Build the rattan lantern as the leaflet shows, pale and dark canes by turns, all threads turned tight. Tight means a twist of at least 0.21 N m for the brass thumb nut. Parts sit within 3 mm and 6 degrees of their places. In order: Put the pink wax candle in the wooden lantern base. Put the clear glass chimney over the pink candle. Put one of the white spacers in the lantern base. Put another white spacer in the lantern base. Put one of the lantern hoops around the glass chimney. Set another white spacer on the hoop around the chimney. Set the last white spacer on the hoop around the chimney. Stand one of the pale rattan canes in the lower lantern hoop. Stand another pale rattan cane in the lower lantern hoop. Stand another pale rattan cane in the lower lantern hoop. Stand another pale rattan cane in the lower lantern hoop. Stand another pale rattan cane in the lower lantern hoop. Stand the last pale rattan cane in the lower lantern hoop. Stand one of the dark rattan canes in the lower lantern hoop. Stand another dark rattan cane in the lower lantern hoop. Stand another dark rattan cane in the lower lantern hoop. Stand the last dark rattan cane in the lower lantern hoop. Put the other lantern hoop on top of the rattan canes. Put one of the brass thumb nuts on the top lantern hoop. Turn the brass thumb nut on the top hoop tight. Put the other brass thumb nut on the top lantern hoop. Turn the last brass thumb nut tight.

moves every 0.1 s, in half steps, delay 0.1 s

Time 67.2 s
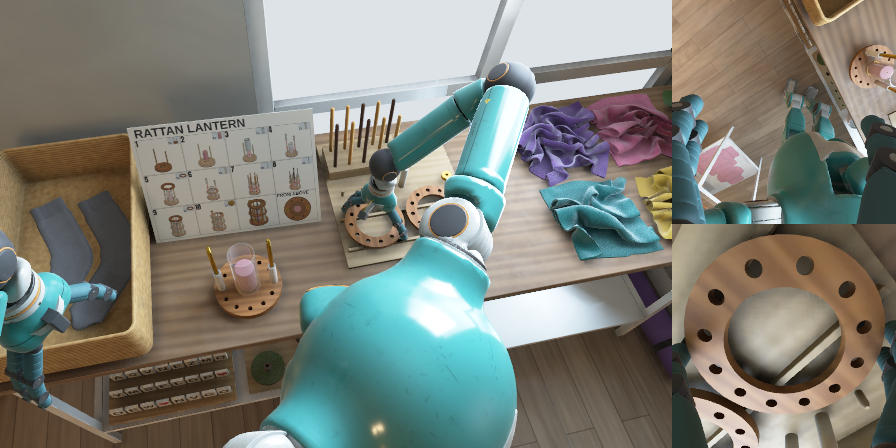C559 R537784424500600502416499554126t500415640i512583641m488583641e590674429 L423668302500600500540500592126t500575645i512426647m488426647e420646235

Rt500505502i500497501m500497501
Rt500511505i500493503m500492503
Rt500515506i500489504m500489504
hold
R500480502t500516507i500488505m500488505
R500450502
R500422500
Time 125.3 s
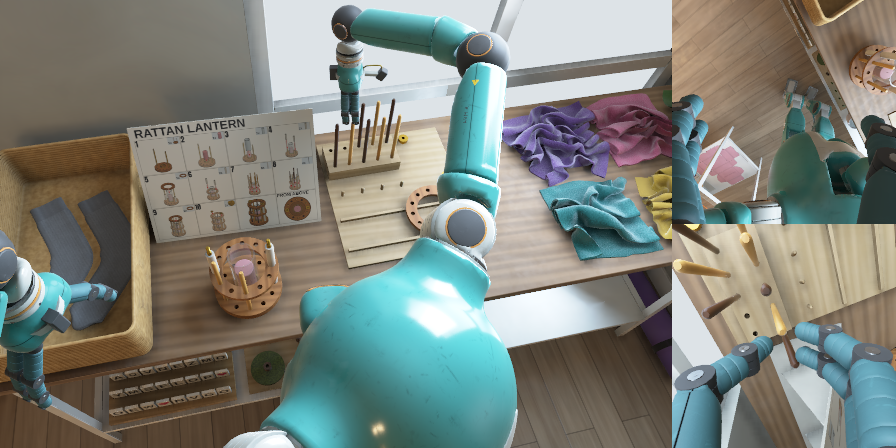C559 R520733466508599487492487401018t500482646i512517647m488517647e573659430 L423668302500600500540500592126t500575645i512426647m488426647e420646235

hold
R500516500
R500530500e490500503
R500534500e492506503
R498526500e496508504
R500516500
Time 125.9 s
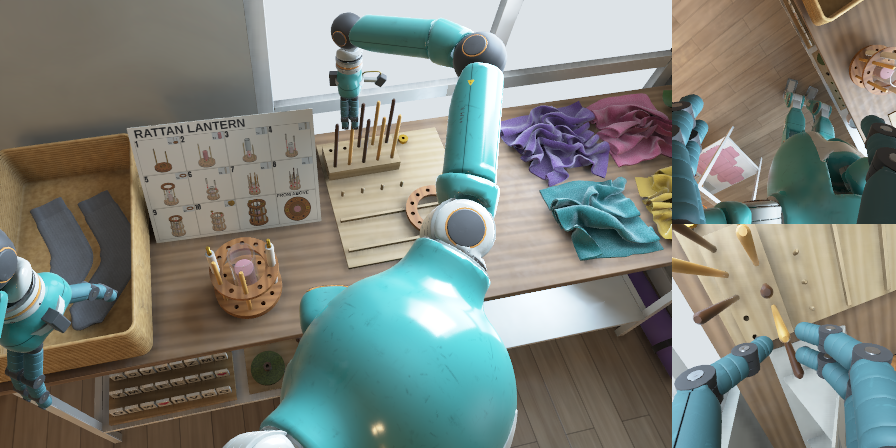C559 R520738466508599487492487401018t500482646i512517647m488517647e572660431 L423668302500600500540500592126t500575645i512426647m488426647e420646235

hold
hold
hold
Rt500504501i500496501
hold
Rt500505500
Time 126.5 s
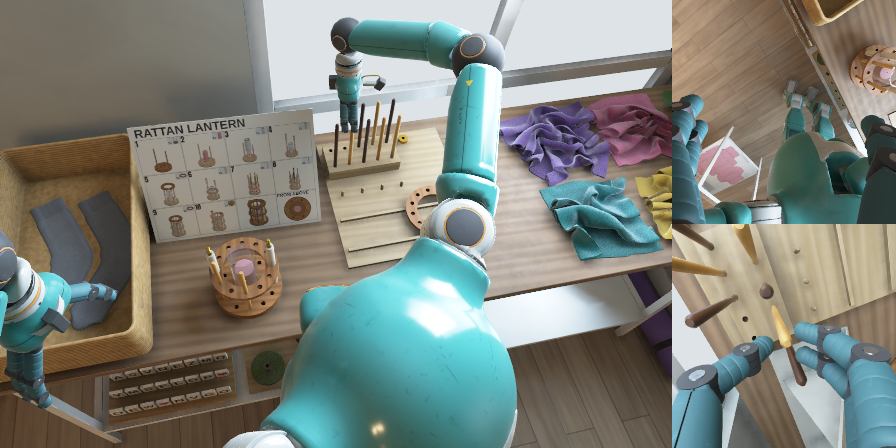C559 R520740466508599487492487401015t500484646i512516647m488517647e572661431 L423668302500600500540500592126t500575645i512426647m488426647e420646235

Rt500506499i500495499
Ri500494499
hold
Rt500503500i500495499
Rt500504499i500494498
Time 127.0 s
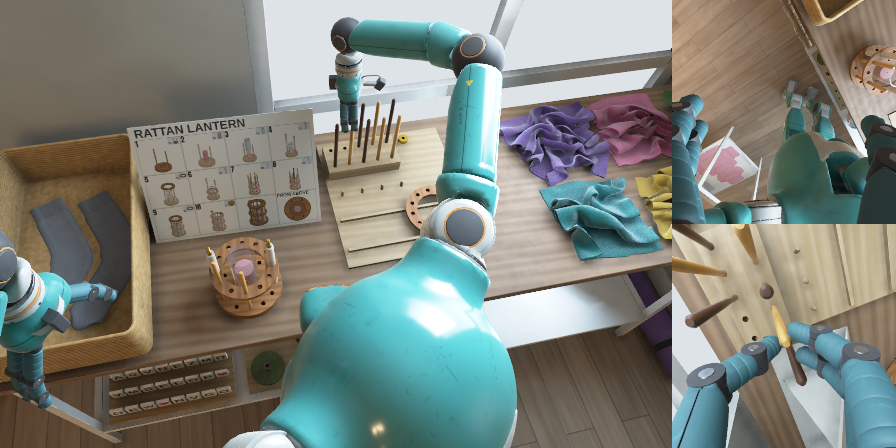C559 R520740466508599487492487401008t500489646i512511647m488517647e572661431 L423668302500600500540500592126t500575645i512426647m488426647e420646235

Rt500505499i500493498
Rt500506498i500492497
Rt500507497
hold
R500494500
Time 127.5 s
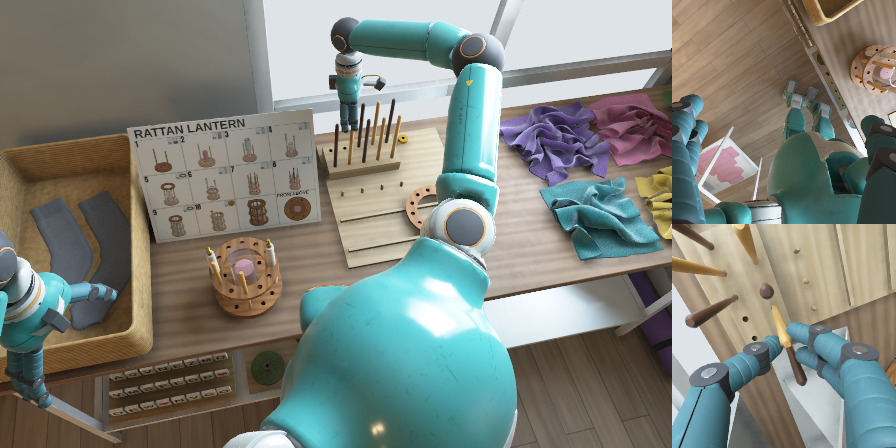C559 R520740466508599487492487401006t500491646i512510648m488517647e572661431 L423668302500600500540500592126t500575645i512426647m488426647e420646235

R500468500
R500438500
R500416500500504500500
R500402500498510500500e507472491
R500398500498514500500e499472488
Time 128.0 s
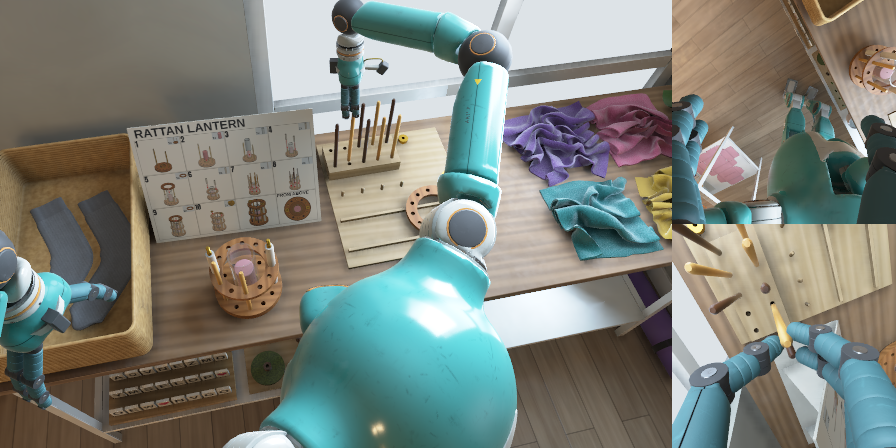C559 R520725466507599486490487401006t500491646i512510648m488517647e574658430 L423668302500600500540500592126t500575645i512426647m488426647e420646235

R500396500500518498500e499472488
R500400500500520498500e493476491
R498396500500518500500e489472489
R498400498500518500500
R495400493500520500500
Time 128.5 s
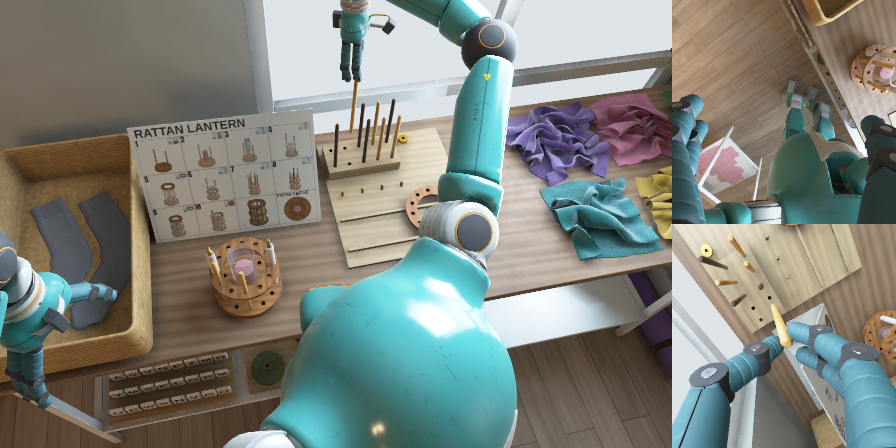C559 R520697466505599485474486404006t500491646i512510648m488517647e573650427 L423668302500600500540500592126t500575645i512426647m488426647e420646235

R478408476500522500500
R462428458498526498500
R445460441498526498500e479474488
R434490429500522500500e489478489
R433510425500520500500e488488495
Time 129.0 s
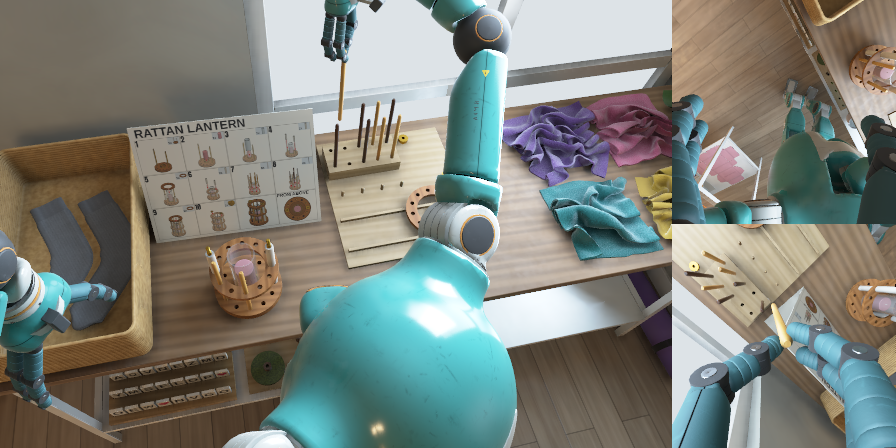C559 R511678455502599483453486413005t500491646i512510648m488517647e568643424 L423668302500600500540500592126t500575645i512426647m488426647e420646235

R433516425500520500500e484488495
R431522427500520500500e476490496
R431516427500518502500e473486493
R431522425498518502500e464488495
R431518425498518502500e463484490
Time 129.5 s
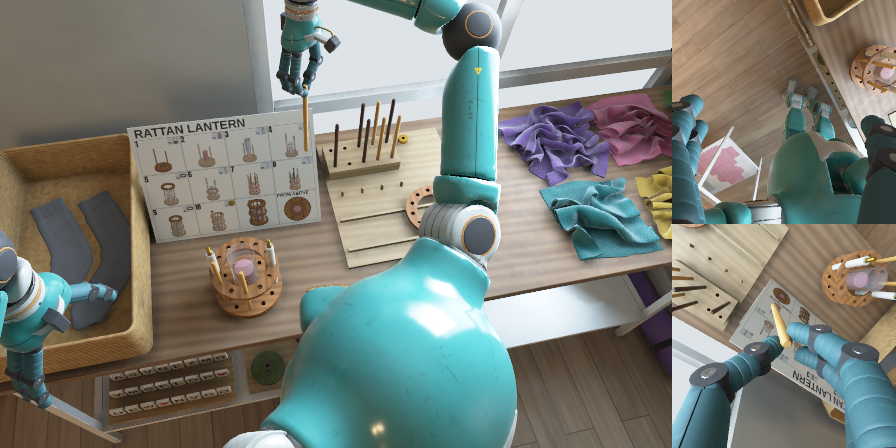C559 R491683435499599484438487422005t500491646i512510648m488517647e562639422 L423668302500600500540500592126t500575645i512426647m488426647e420646235

R433518425500518502500e461484488
R433520425500520500500e453484486
R433520425498520500500e445486485
R431518425498518502500e445488483
R431516425500518502500e444488479
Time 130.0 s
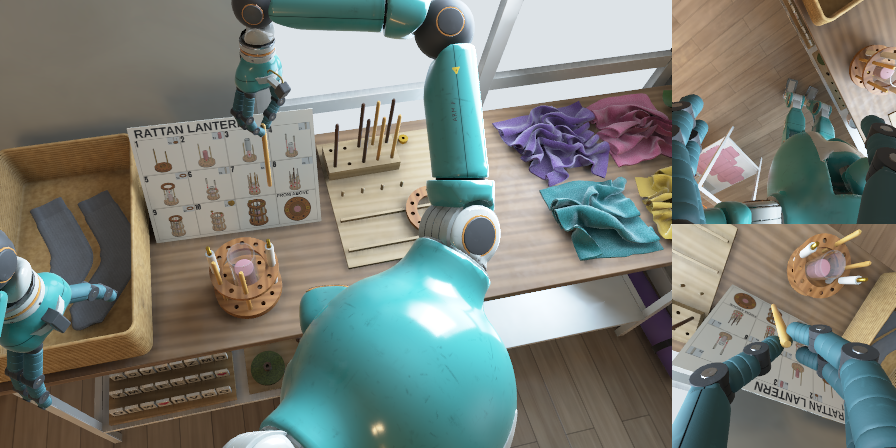C559 R472688414496599484425486435005t500491646i512510648m488517647e550635418 L423668302500600500540500592126t500575645i512426647m488426647e420646235

R433520425500518500500e438488474
R433516427500518502500e439486470
R433518427500518502500e437490466
R435526428500518500500e435496464
R438536434500518500500e437502468
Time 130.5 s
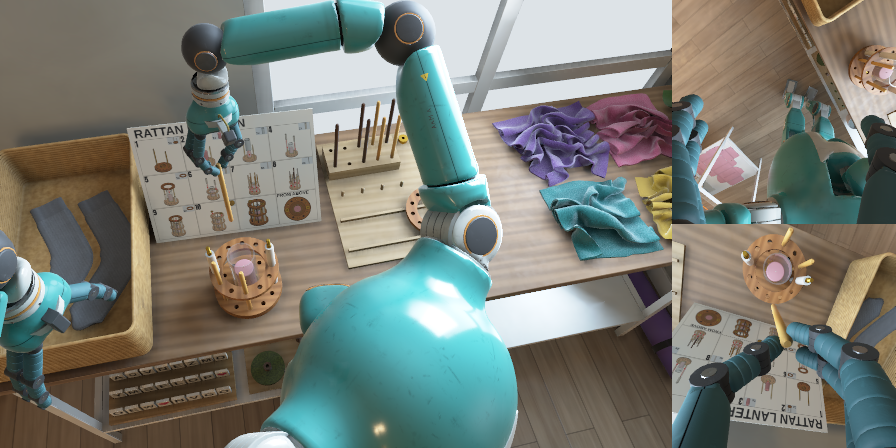C559 R453693393493599485415487449005t500491646i512510648m488517647e533631410 L424668302500600500540500592126t500575645i512426647m488426647e421645235

R458534458500512502500e462504480
R482538480e480508494
R497532494
R500512498
R500504500
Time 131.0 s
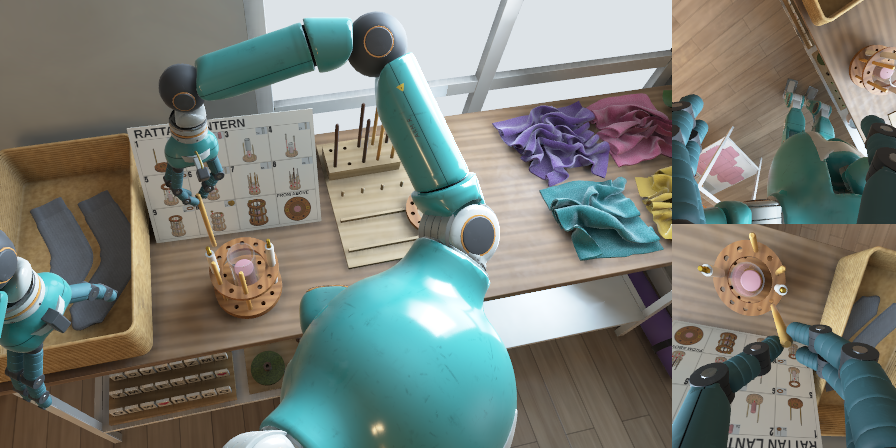C559 R445702385492599486412486455005t500491646i512510648m488517647e522633406 L423668302500600500540500592126t500575645i512426647m488426647e420646235

hold
hold
R500500500
hold
R500500500500502500500
hold
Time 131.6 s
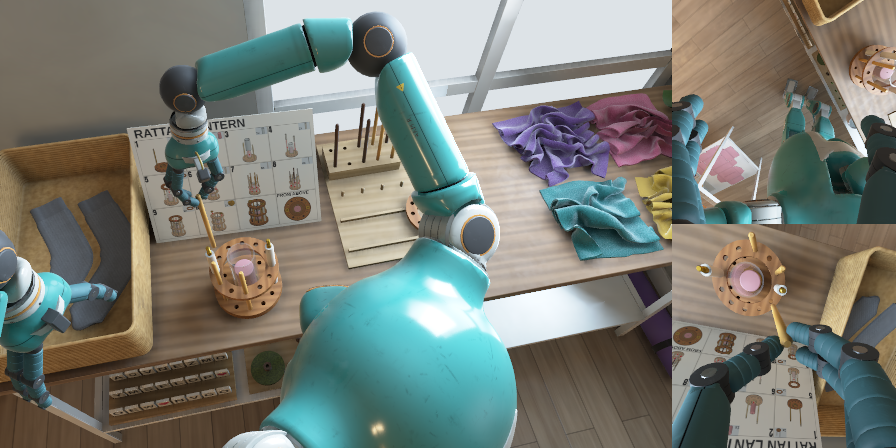C559 R445702385492599486412486455005t500491646i512510648m488517647e522633406 L423668302500600500540500592126t500575645i512426647m488426647e420646235

R500500500500500500500
R500502500
R502516498
R502530496500500498500
R502536496
R500534498
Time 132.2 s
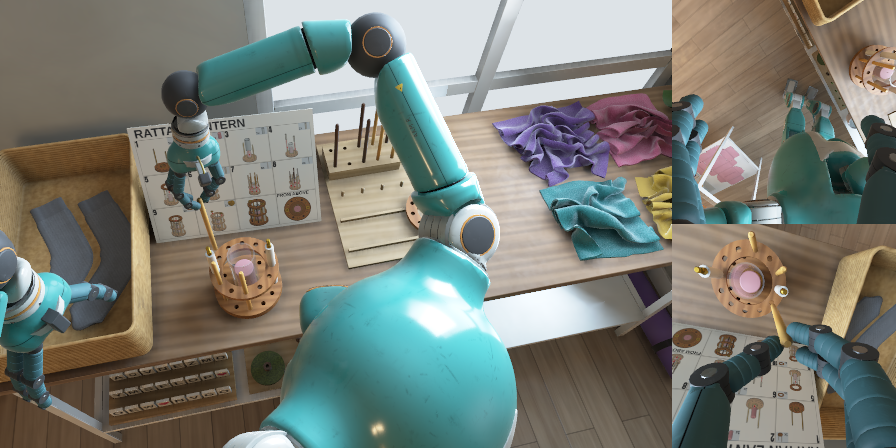C559 R445706385492599486411487455005t500491646i512510648m488517647e521634407 L423668302500600500540500592126t500575645i512426647m488426647e420646235

R500532500
R500532500e496506502
R502532500e496506502
R500536500e494510503
R500550500e485518505
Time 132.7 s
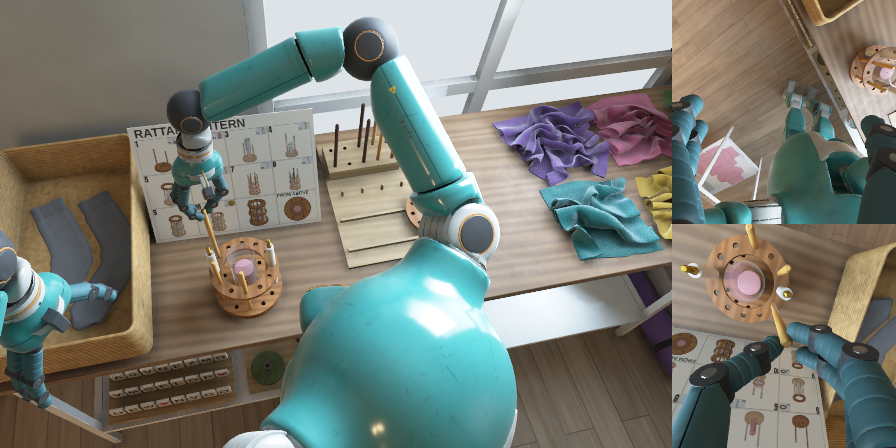C559 R445715385492599486411487455005t500491646i512510648m488517647e520637408 L423668302500600500540500592126t500575645i512426647m488426647e420646235

R500562500e485522507
R500564500e483524506
R500562500e482524504
R500554500
R500540500
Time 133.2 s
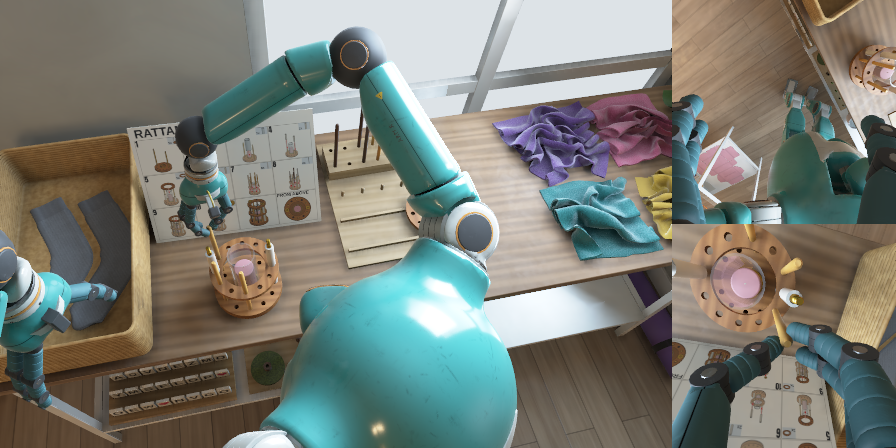C559 R445731385493599486411487455005t500491646i512510648m488517647e515643409 L423668302500600500540500592126t500575645i512426647m488426647e420646235

R500532500
R500528500
R500516500
hold
hold
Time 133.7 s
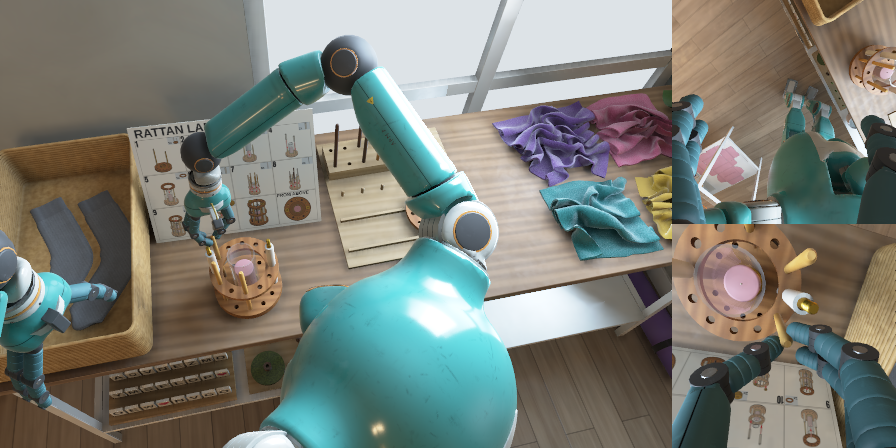C559 R445739385493599486411487456005t500491646i512510648m488517647e513647410 L423668302500600500540500592126t500575645i512426647m488426647e420646235

Rt500499500i500498499
Rt500499500i500499500
R500498500i500501500m500501500
R500492500t500499500i500502500m500503500
R504470502500502500500t500498500i500503500m500504500
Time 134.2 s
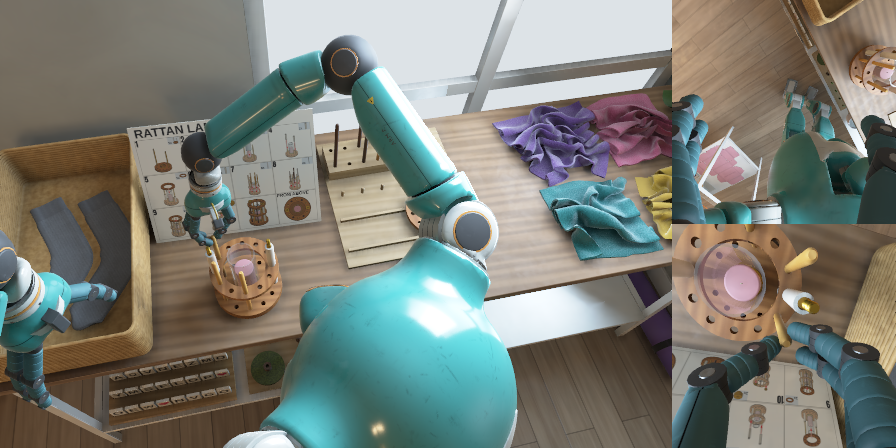C559 R445739385493599486411487456008t500489646i512511648m488517647e513647410 L423668302500600500540500592126t500575645i512426647m488426647e420646235

R511448509500504500500t500496500i500504500m500505500e526470500
R534446527500508500500t500493499i500506499m500503500e549464511
R558460548500514500500i500504499m500499500e568468523
R571478561500518500500i500502499m500496500e581478532
R576494565500518500500t500499500m500495500e587490536
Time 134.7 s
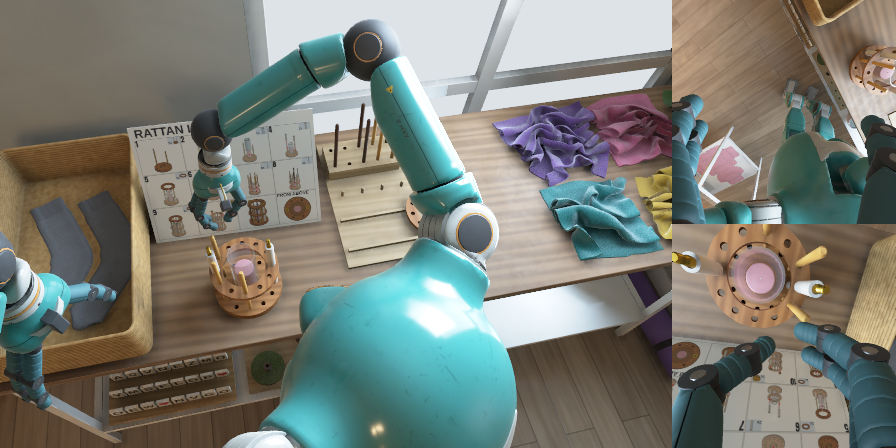C559 R452728391491599487409487461019t500483645i512517647m488522647e523640413 L423668302500600500540500592126t500575645i512426647m488426647e420646235

R578502564500518500500e588510543
R578500566500520500500
R578502566498520498500e591522533
R576500563500518498500e592526529
R576502563500518500500
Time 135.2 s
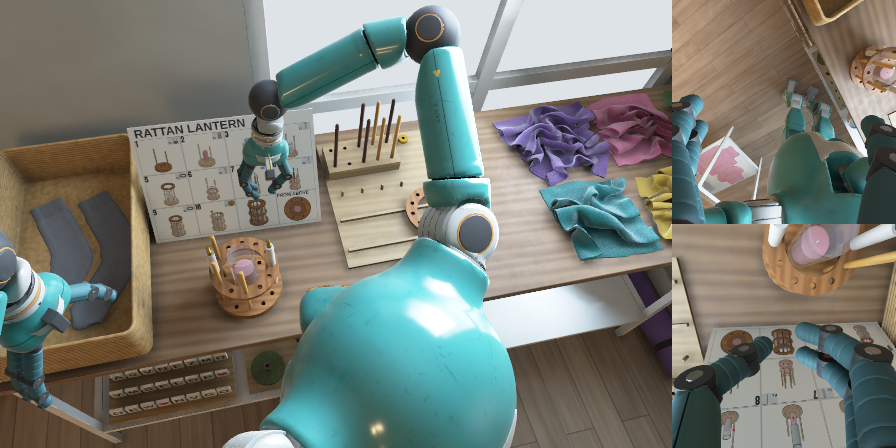C559 R474728409488599488403486479018t500482645i512517647m488517647e549642423 L423668302500600500540500592126t500575645i512426647m488426647e420646235

R578502564500518500500e595534517
R578502566500518498500e590532508
R578502566500520498500e586532502
R576502563500520500500e585538498
R576500565502520500500e581536492
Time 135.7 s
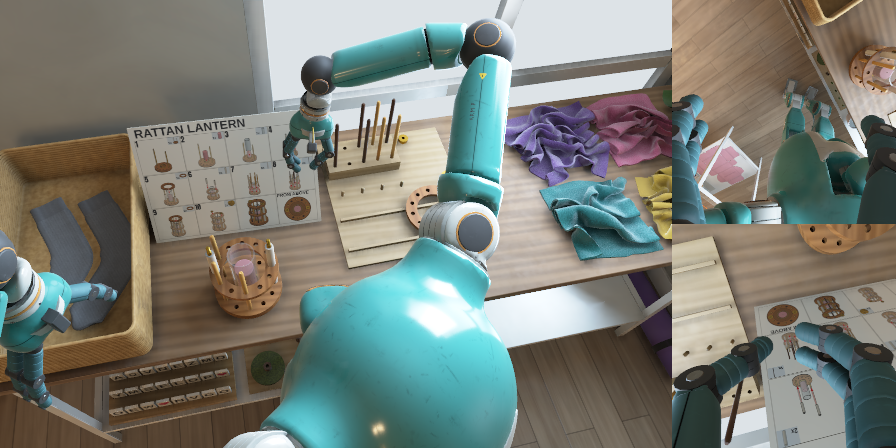C559 R496729427487599490401486497018t500482645i512517647m488517647e575651427 L423668302500600500540500592126t500575645i512426647m488426647e420646235

R578502566500518498500
R576500565500518500500
R576500565500520500500
R578502564502520498500
R578502566502520498500
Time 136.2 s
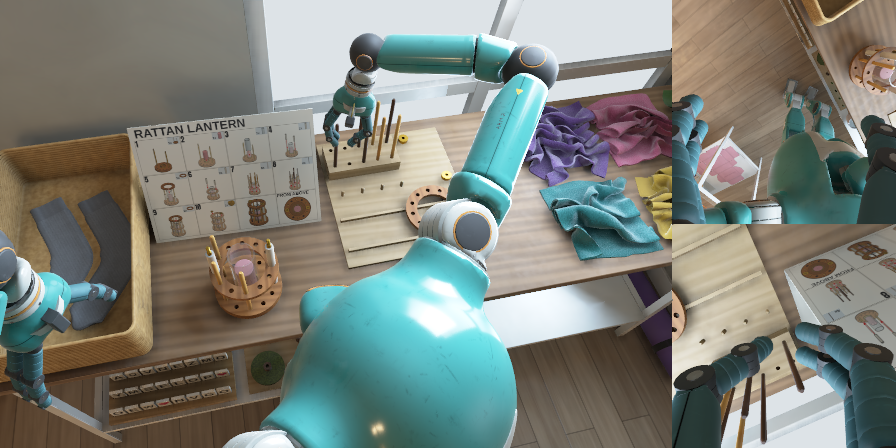C559 R517729445484598492402486515018t500482645i512517647m488517647e595660423 L423668302500600500540500592126t500575645i512426647m488426647e420646235

R576502565500518500500
R576500565500518500500
R578502564500520498500
R576502563500520498500
R573504561500518500500
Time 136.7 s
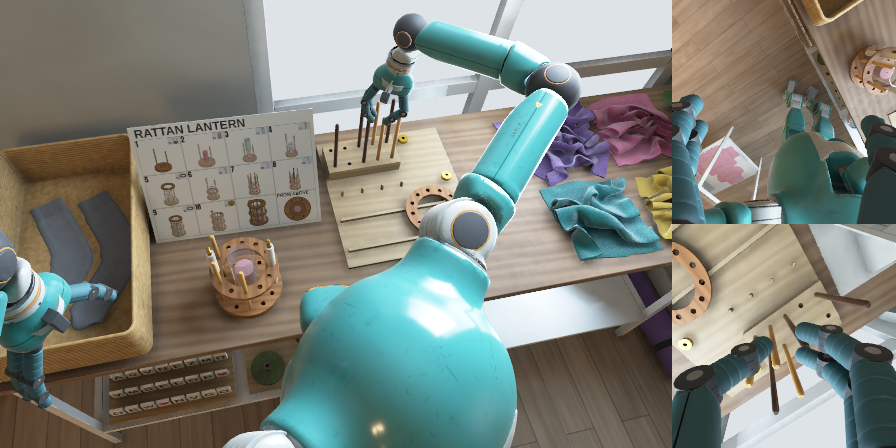C559 R539729463484599495407486533018t500482645i512517647m488517647e605665418 L423668302500600500540500592126t500575645i512426647m488426647e420646235

R554512545502512500500
R532522527502508500500
R515518513
R506510505
hold
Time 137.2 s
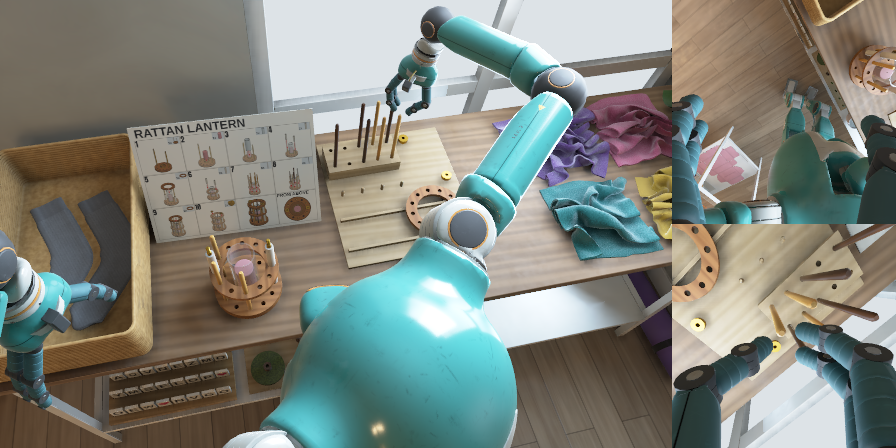C559 R552733473483598497411486543018t500482645i512517647m488517647e607666417 L423668302500600500540500592126t500575645i512426647m488426647e420646235

hold
hold
R500516502
R500530502
R500532500
